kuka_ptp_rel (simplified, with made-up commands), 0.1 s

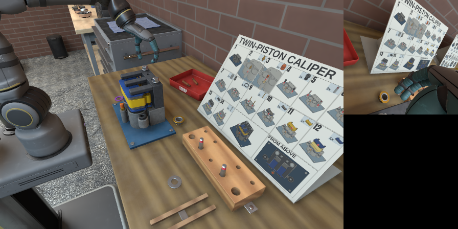R joints 18 -6 27 101 -31 69 71, 448 -10 208, 1 2 -100, 59 -81 -1, 45, tips 13 11 105, 20 68 105, 5 68 105. Torso joints 455. Base. Camera 252 -620 457, 33 72 -62, 90 -44 -3

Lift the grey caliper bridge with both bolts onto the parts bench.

PTP_REL {A1 -0.05, A2 0.12, A3 0.16, A4 1.10, A5 -0.40, A6 -0.60, A7 1.07}
GRIP(44.2)
